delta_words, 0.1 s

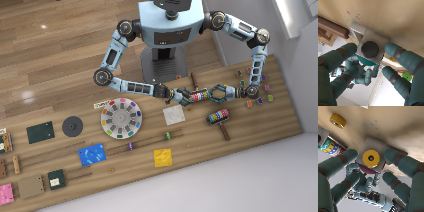R 190 1119 188, 84 54 -7, -20 43 88, 33, tips 19 -25 131, 19 25 131, -19 25 131, -19 -24 131. L 332 1117 210, -84 53 5, 22 42 -88, 35, tips 19 25 131, 19 -26 131, -19 -25 131, -19 24 131. Base. Camera 1164, 0 99 12, 100 0 0

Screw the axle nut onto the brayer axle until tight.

R right 3 away 8 tipnear 17 ccw 1 tipright 4 open 1t500500500i500500500m500500500r500500500 L left 4 down 2 near 5 tipaway 17 tipleft 4t500500500i500500500m500500500r500500500 B500500500
